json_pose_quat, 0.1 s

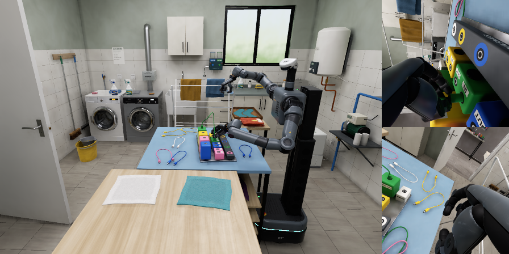R 514 -204 348, -4 14 -99, 100 2 -3, 13, tips 17 26 107, 26 67 109, 6 44 75, -13 40 66. L 598 182 95, 72 -3 -70, -9 99 -13, 4, tips 13 -37 121, 25 -60 124, 6 -56 124, -14 -65 120. Base. Camera 614 1757 736, 10 -94 -34, -99 -11 0
{"right": {"position": [0.514, -0.204, 0.348], "rotation": [0.063, -0.699, -0.711, -0.039], "gripper": 0.013, "thumb": [0.017, 0.026, 0.107], "index": [0.026, 0.067, 0.109], "middle": [0.006, 0.044, 0.075], "ring": [-0.013, 0.040, 0.066]}, "left": {"position": [0.598, 0.182, 0.095], "rotation": [0.388, -0.070, 0.918, -0.043], "gripper": 0.004, "thumb": [0.013, -0.037, 0.121], "index": [0.025, -0.060, 0.124], "middle": [0.006, -0.056, 0.124], "ring": [-0.014, -0.065, 0.120]}, "base": [0.000, 0.000, 0.000]}

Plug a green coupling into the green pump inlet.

{"right": {"position": [0.514, -0.205, 0.349], "index": [0.025, 0.067, 0.109], "middle": [0.006, 0.044, 0.074]}, "left": {"position": [0.596, 0.182, 0.098], "rotation": [0.386, -0.070, 0.919, -0.043], "gripper": 0.039, "thumb": [0.018, -0.017, 0.124], "index": [0.026, -0.074, 0.125], "middle": [0.006, -0.074, 0.126], "ring": [-0.015, -0.073, 0.121]}}
